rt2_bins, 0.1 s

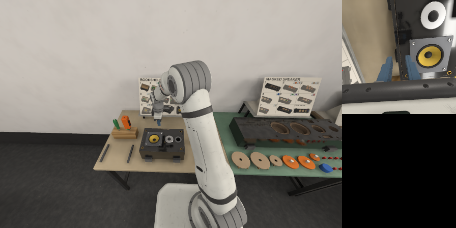R 543 255 205, 1 2 -100, -100 1 -1, 26. Base. Head 2 44. Camera 6 153 816, 72 3 -70, 4 -100 0

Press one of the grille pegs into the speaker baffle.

0 127 110 123 128 128 128 195 128 128 128 128 128
